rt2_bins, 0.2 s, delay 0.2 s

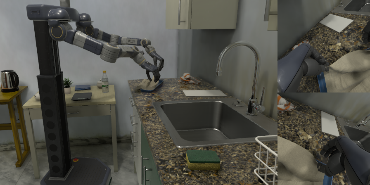R 590 65 988, 12 17 -98, 97 -25 7, 24, tips 15 26 124, 21 66 125, 4 66 125, -13 66 121, -28 68 109. L 616 235 1024, -5 -24 -97, -97 24 -1, 0, tips 15 -41 126, 22 -51 126, 8 -50 127, -13 -47 122, -28 -49 110. Base. Camera 634 -1478 1334, -9 96 -27, 100 9 -1

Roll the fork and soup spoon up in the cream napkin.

0 123 126 125 119 104 125 219 128 131 127 128 126 128 128 127 128 128 128 128 128 128 128 128 128 128 128 128 128 255 128 128 128 128 128 128 128 128 128 128 128 128 128 128 128 128 128 128
